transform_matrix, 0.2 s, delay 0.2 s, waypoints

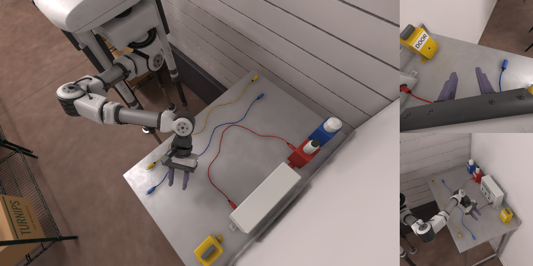R 723 -269 104, 36 -62 -70, -86 -51 1, 40. Base. Camera 920 -255 803, -37 23 -90, 69 72 -10
matrix: 0.364 -0.859 0.360 0.723 -0.599 -0.512 -0.616 -0.269 0.713 0.009 -0.701 0.104; gripper: 0.040
base: 0.000 0.000 0.000

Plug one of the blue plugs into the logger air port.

matrix: 0.159 -0.976 0.151 0.673 -0.653 -0.219 -0.725 -0.301 0.741 0.017 -0.672 0.093
